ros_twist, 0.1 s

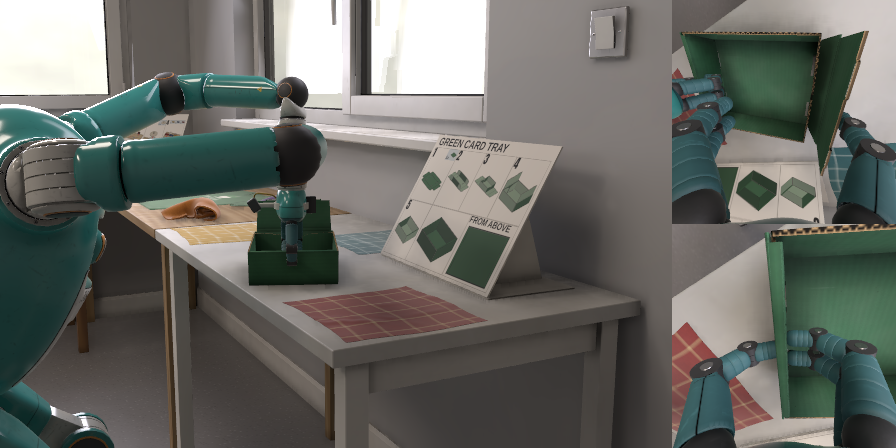R 514 -23 37, -1 -1 -100, 31 95 -2, 4, tips 0 -12 128, 12 9 129, -12 9 129. L 575 150 132, -7 -23 -97, 32 92 -24, 112, tips 0 65 146, 12 -64 147, -12 -64 147. Base. Camera 65 -1405 365, 36 92 -17, 93 -36 -1

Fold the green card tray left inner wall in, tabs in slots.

right_twist: {linear: {x: 0.000, y: 0.000, z: 0.000}, angular: {x: 0.00, y: 0.00, z: 0.00}}
right_gripper: {position: 0.000}
right_thumb: {thumb_x: 0.000, thumb_y: 0.000, thumb_z: 0.000}
right_index: {index_x: 0.000, index_y: 0.000, index_z: 0.000}
right_middle: {middle_x: 0.000, middle_y: 0.000, middle_z: 0.000}
left_twist: {linear: {x: 0.000, y: 0.000, z: 0.000}, angular: {x: -0.03, y: 0.01, z: 0.00}}
left_gripper: {position: 0.111}
left_thumb: {thumb_x: 0.000, thumb_y: 0.000, thumb_z: 0.000}
left_index: {index_x: 0.000, index_y: 0.000, index_z: 0.000}
left_middle: {middle_x: 0.000, middle_y: 0.000, middle_z: 0.000}
cmd_vel: {linear: {x: 0.000, y: 0.000}, angular: {z: 0.00}}
